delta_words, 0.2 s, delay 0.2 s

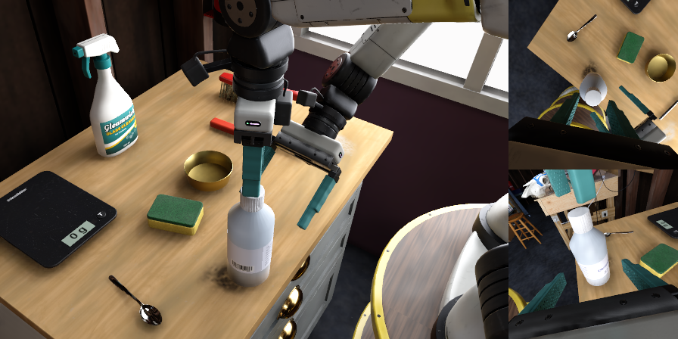R 58 579 564, -50 57 -66, -80 1 60, 110. L 17 460 511, 0 100 0, 9 0 100, 55. Camera 694, 3 66 75, 100 -4 0

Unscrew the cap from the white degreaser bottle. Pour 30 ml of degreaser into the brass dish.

R left 32 down 37 near 42 tipaway 0 L down 33
